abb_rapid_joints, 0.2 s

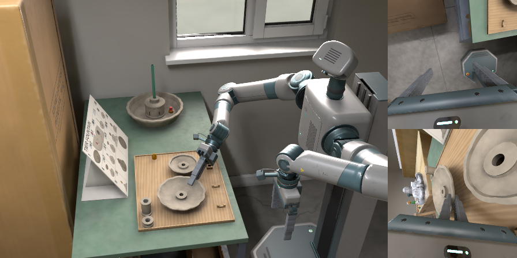R joints 53 45 -76 125 -151 44 130, 591 -32 38, 55 64 -53, -35 -40 -85, 10. L joints 0 116 11 139 116 -77 49, 346 392 233, 0 0 -100, 0 -100 0, 128. Torso joints 643. Base. Camera 757 1366 1321, -10 -81 -58, -99 12 0
T_ROB_R: MoveAbsJ [53.1,44.6,-75.6,125.1,-151.3,44.3,130.1], vmax, fine, tool0;
T_ROB_R: g_MoveTo 9.9;
T_ROB_L: MoveAbsJ [0.1,116.4,10.9,139.0,115.5,-76.9,48.7], vmax, fine, tool0;
T_ROB_L: g_MoveTo 128.0;
Set_torso [643.2];
Set_base [0.0,0.0,0.0];

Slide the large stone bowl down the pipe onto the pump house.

T_ROB_R: MoveAbsJ [57.5,48.2,-74.6,128.6,-146.7,45.1,130.7], vmax, fine, tool0;
T_ROB_R: g_MoveTo 0.0;
T_ROB_L: MoveAbsJ [0.4,116.4,10.8,139.1,115.6,-77.1,48.7], vmax, fine, tool0;
Set_base [0.0,-0.2,0.0];
